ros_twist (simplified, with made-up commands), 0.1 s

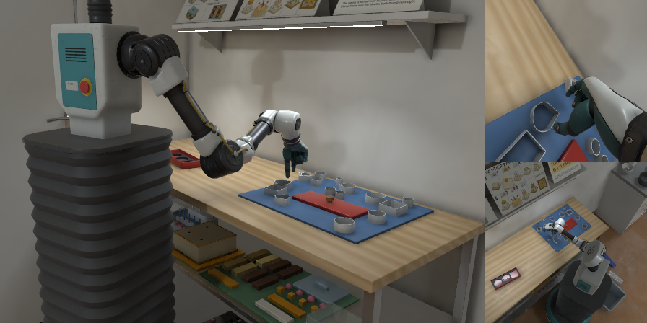R 516 -356 69, 1 -1 -100, 99 17 0, 43, tips 15 7 124, 15 86 125, 6 43 74, -10 40 66, -22 39 59. Base. Camera -915 -1019 500, 83 50 -25, 52 -85 1

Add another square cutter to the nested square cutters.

twist: {linear: {x: -0.276, y: 0.025, z: 0.000}, angular: {x: -0.02, y: -0.01, z: -0.79}}
gripper: {position: 0.043}
thumb: {thumb_x: 0.000, thumb_y: 0.000, thumb_z: 0.000}
index: {index_x: 0.000, index_y: 0.000, index_z: 0.000}
middle: {middle_x: 0.000, middle_y: 0.000, middle_z: 0.000}
ring: {ring_x: 0.000, ring_y: 0.000, ring_z: 0.000}
little: {little_x: 0.000, little_y: 0.000, little_z: 0.000}
cmd_vel: {linear: {x: 0.000, y: 0.000}, angular: {z: 0.00}}
